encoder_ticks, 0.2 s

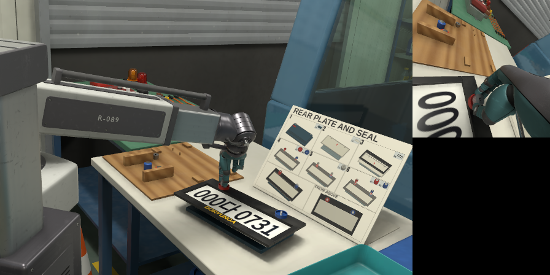R joints 45 78 106 36 -62 -72, 558 -361 878, 0 1 -100, 97 25 0, 15, tips 14 34 121, 23 63 123, 7 65 123, -8 30 72, -16 32 63. Torso joints 703. Base. Camera -649 -539 1444, 92 19 -34, 22 -97 8
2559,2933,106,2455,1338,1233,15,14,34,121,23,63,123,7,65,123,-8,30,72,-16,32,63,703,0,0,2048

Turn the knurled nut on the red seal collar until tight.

2517,2922,63,2311,1529,1598,0,17,46,117,22,56,121,6,55,120,-8,29,68,-16,30,59,703,0,0,2048
